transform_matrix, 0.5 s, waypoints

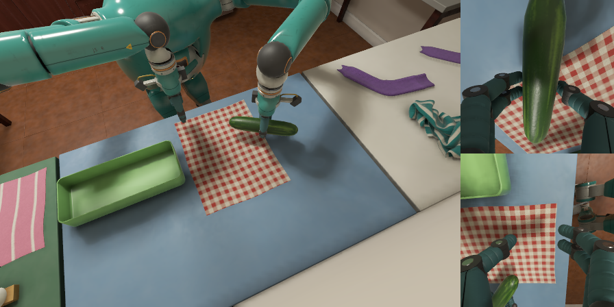R 379 -118 887, 3 -1 -100, -98 21 -3, 57, tips 0 -37 145, 12 36 146, -12 36 146. L 544 74 840, 0 0 -100, 71 -71 -1, 42, tips 0 33 145, 12 -26 146, -12 -26 147. Base. Camera 841 -221 1400, -43 24 -87, 55 83 -4
right matrix: -0.213 -0.977 0.031 0.379 -0.977 0.213 -0.008 -0.118 0.001 -0.032 -0.999 0.887; gripper: 0.057; thumb: 0.000 -0.037 0.145; index: 0.012 0.036 0.146; middle: -0.012 0.036 0.146
left matrix: 0.708 0.706 -0.003 0.544 0.706 -0.708 0.004 0.074 0.001 -0.005 -1.000 0.840; gripper: 0.042; thumb: 0.000 0.033 0.145; index: 0.012 -0.026 0.146; middle: -0.012 -0.026 0.147
base: 0.000 0.000 0.000

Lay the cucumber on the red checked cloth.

right matrix: -0.213 -0.977 0.032 0.379 -0.977 0.213 -0.008 -0.118 0.001 -0.033 -0.999 0.887; thumb: 0.000 -0.038 0.145; index: 0.012 0.037 0.146; middle: -0.012 0.037 0.146
left matrix: 0.419 0.908 0.001 0.536 0.908 -0.419 0.005 -0.010 0.005 -0.002 -1.000 0.841; gripper: 0.027; thumb: 0.000 0.024 0.143; index: 0.012 -0.018 0.145; middle: -0.012 -0.019 0.145
